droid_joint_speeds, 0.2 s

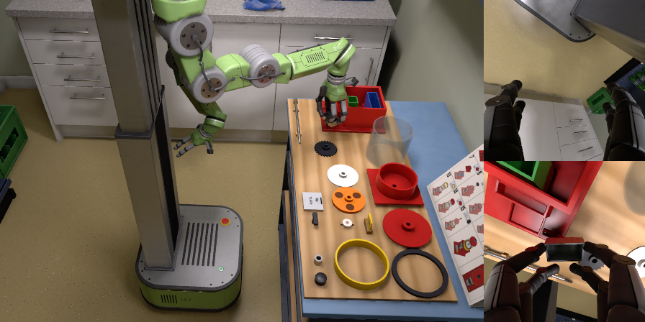R joints -32 15 59 15 34 -108 129, 520 76 941, 0 0 -100, 45 -89 0, 54, tips 18 -34 147, 18 36 147, -18 16 143, -18 -16 142. L joints -3 -29 16 42 147 66 -153, -3 257 590, -44 24 -87, -80 -55 25, 126, tips 18 74 147, 18 -74 147, -18 -74 147, -18 74 147. Torso joints 827. Base. Camera 256 -1187 1939, -2 71 -70, 100 4 1

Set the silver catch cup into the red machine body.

[-0.26, 0.82, -0.85, -0.11, -0.06, 0.17, 1.22, 0.68, 0.000, 0.000, 0.000, 0.000, 0.000, 0.000, 0.000, 0.000, 0.000, 0.000, 0.000, 0.000, 0.00, -0.04, 0.11, -0.10, 0.01, -0.03, 0.02, 0.00, 0.000, 0.000, 0.000, 0.000, 0.000, 0.000, 0.000, 0.000, 0.000, 0.000, 0.000, 0.000, 0.000, 0.000, 0.000, 0.00]
